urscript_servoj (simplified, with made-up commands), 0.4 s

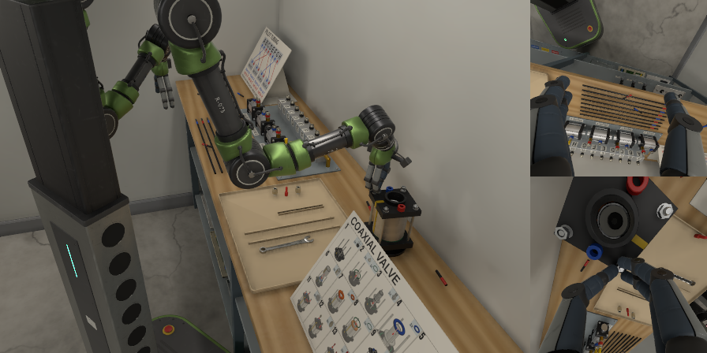R joints 35 11 95 21 -73 148, 517 -484 1046, -2 0 -100, -100 5 2, 0, tips 0 -9 145, 12 7 147, -12 10 147. L joints 7 -6 130 -34 -99 -135, 414 320 1136, 0 0 -100, 42 91 0, 126, tips 0 75 145, 12 -74 147, -12 -74 147. Torso joints 830. Base. Camera -518 -900 1780, 65 52 -55, 63 -78 1
right: servoj([0.6147, 0.1986, 1.6549, 0.3629, -1.2707, 2.5747])
right: rq_move(254)
right: set_thumb([0.000, -0.009, 0.145])
right: set_index([0.012, 0.007, 0.147])
right: set_middle([-0.012, 0.010, 0.147])
left: servoj([0.1171, -0.0965, 2.2761, -0.5865, -1.7305, -2.3542])
left: rq_move(0)
left: set_thumb([0.000, 0.075, 0.145])
left: set_index([0.012, -0.074, 0.147])
left: set_middle([-0.012, -0.074, 0.147])
set_torso([0.830])
set_base([0.000, 0.000, 0.0000])

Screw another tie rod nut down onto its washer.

right: servoj([0.6722, 0.3273, 1.4860, 0.7037, -1.7231, 1.7644])
right: rq_move(255)
right: set_thumb([0.000, -0.009, 0.146])
right: set_index([0.012, 0.008, 0.146])
right: set_middle([-0.012, 0.007, 0.147])
set_base([0.000, 0.000, -0.0001])
